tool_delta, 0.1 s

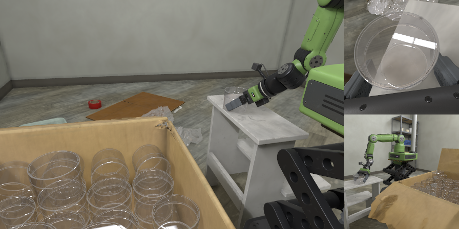R 264 333 847, -51 66 55, 74 0 68, 94. Camera 859, 1 42 91, 100 -3 0

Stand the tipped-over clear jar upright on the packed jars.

R500500504500500500500
